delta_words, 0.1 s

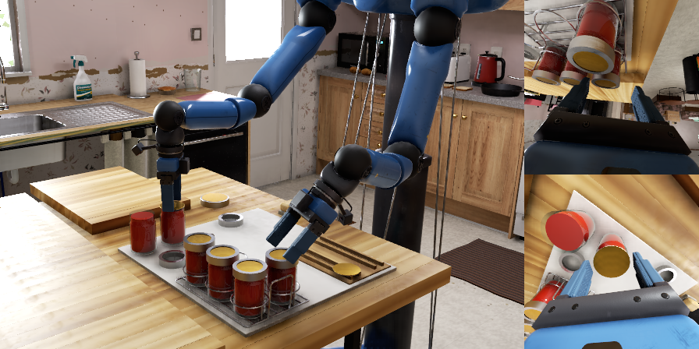R -223 548 1497, 0 100 0, 9 0 100, 73. L 49 517 1153, -63 73 -25, 38 0 -93, 76. Base. Camera 669, 0 30 95, 100 -1 0

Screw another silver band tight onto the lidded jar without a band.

R up 3 away 1 L right 0 B500500500
